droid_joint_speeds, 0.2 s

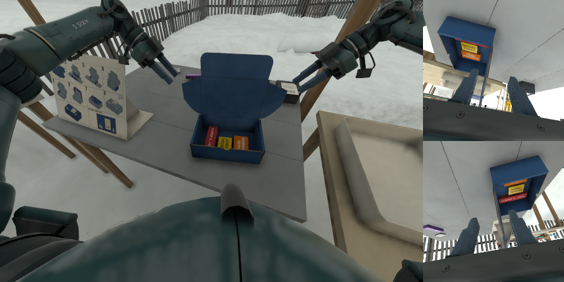R joints 104 40 -100 56 -42 85 -74, 581 -220 228, -3 64 -77, -100 -1 3, 50. L joints 99 39 -91 55 -49 88 -72, 585 213 227, -2 -63 -77, 100 -1 -2, 50. Torso joints 308. Base. Head 7 49. Camera 107 10 453, 65 8 -75, 13 -99 0

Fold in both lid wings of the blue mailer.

[-0.07, 0.04, 0.00, 0.20, -0.03, -0.18, 0.06, 0.80, -0.06, 0.04, 0.00, 0.17, -0.02, -0.13, 0.06, 0.73, -0.001, 0.000, 0.000, 0.00, 0.00, 0.00]
